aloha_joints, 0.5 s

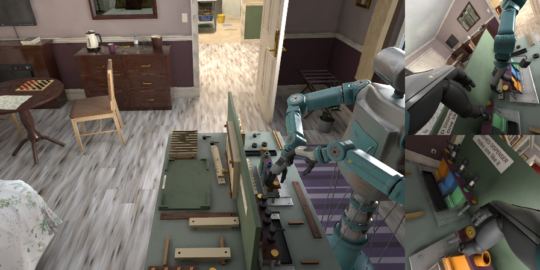R joints 73 20 -97 97 36 -59 64, 469 14 129, 0 1 -100, 87 49 0, 58, tips 15 10 125, 21 83 126, 4 81 125. L joints 93 64 -86 124 81 -45 15, 440 152 339, 13 -16 -98, -63 75 -21, 49, tips 15 -15 124, 21 -79 125, 4 -79 125. Torso joints 420. Base. Camera 808 1016 1050, 1 -84 -54, -100 0 -2
[1.626, 1.116, -1.500, 2.168, 1.418, -0.789, 0.259, 0.51, 0.015, -0.015, 0.124, 0.021, -0.079, 0.125, 0.004, -0.079, 0.125, 1.279, 0.342, -1.693, 1.695, 0.628, -1.022, 1.120, 0.60, 0.015, 0.010, 0.125, 0.021, 0.083, 0.126, 0.004, 0.081, 0.125, 0.420, 0.000, 0.000, 0.000]

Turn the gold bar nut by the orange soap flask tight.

[1.626, 1.115, -1.500, 2.168, 1.418, -0.789, 0.260, 0.51, 0.015, -0.015, 0.124, 0.021, -0.079, 0.125, 0.004, -0.079, 0.125, 1.279, 0.342, -1.693, 1.695, 0.628, -1.022, 1.120, 0.44, 0.015, 0.017, 0.125, 0.022, 0.074, 0.126, 0.004, 0.072, 0.125, 0.420, 0.000, 0.000, 0.001]
